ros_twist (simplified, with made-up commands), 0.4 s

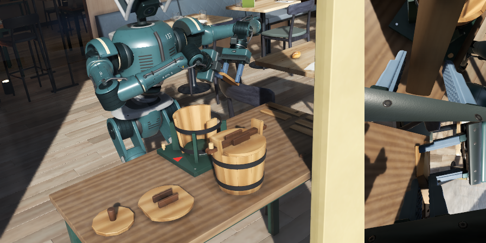R 377 108 289, -28 77 -57, -20 54 82, 11. L 351 182 242, 20 -54 -82, -94 -34 0, 52. Base. Camera 1504 -810 756, -77 49 -41, 58 81 -11

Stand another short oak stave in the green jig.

right_twist: {linear: {x: 0.000, y: 0.000, z: 0.000}, angular: {x: 0.00, y: 0.00, z: 0.00}}
right_gripper: {position: 0.000}
left_twist: {linear: {x: -0.005, y: 0.015, z: 0.020}, angular: {x: 0.01, y: 0.00, z: 0.00}}
left_gripper: {position: 0.052}
cmd_vel: {linear: {x: 0.000, y: 0.000}, angular: {z: 0.000}}
